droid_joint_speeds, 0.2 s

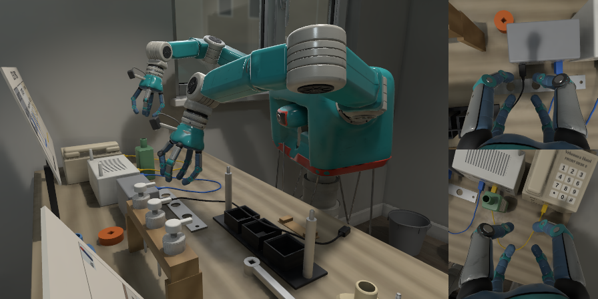R joints 117 50 -98 78 115 -65 145, 602 -138 198, 27 21 -94, -9 -97 -24, 45, tips 0 -29 123, 29 0 124, 0 29 123, -29 0 123. L joints 101 65 -90 111 -102 73 41, 528 245 98, 38 10 -92, 81 -51 28, 43, tips 0 29 123, 29 0 123, 0 -28 123, -28 0 123. Torso joints 299. Base. Camera 552 941 351, -20 -94 -27, -98 21 -1

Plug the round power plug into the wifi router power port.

[0.00, -0.01, 0.00, -0.01, 0.00, 0.00, 0.00, 0.64, 0.000, 0.000, 0.000, 0.000, 0.000, 0.000, 0.000, 0.000, 0.000, 0.000, 0.000, 0.000, 0.26, 0.51, 0.28, 0.30, 0.59, 0.10, -1.00, 0.64, 0.000, 0.000, 0.000, 0.000, 0.000, 0.000, 0.000, -0.005, 0.001, 0.000, 0.000, 0.000, 0.003, 0.000, 0.000, 0.00]
